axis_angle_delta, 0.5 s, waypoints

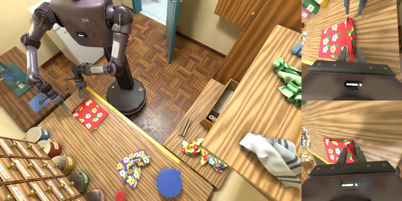R 486 -238 898, 39 44 -81, -37 -73 -58, 30. L 371 -165 891, 74 5 -67, -45 -71 -54, 30. Base. Camera 801 474 1879, -41 -8 -91, -11 99 -4

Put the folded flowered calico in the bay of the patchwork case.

right position: -0.6 -1.6 3.8; rotation: -0.82 -0.09 0.57 23.0; gripper: 3.5
left position: 0.7 1.4 3.9; rotation: -0.73 0.64 0.23 16.3; gripper: 3.5
base: 0.0 0.0 0.0
